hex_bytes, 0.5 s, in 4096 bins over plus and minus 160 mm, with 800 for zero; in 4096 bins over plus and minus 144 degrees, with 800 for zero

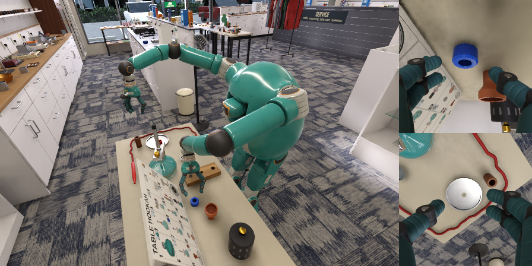R -372 504 944, -1 100 0, -95 -1 31, 51, tips 0 -35 146, 12 34 146, -12 34 147. L -61 760 588, 9 81 -58, 98 1 18, 57, tips 0 38 146, 12 -37 146, -12 -37 146. Base. Camera 818, -2 58 81, 100 4 0

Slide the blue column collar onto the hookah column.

8008008008008008009798008008008008008008008008008028099EA8008008008B8800800800800800800800800800800800800
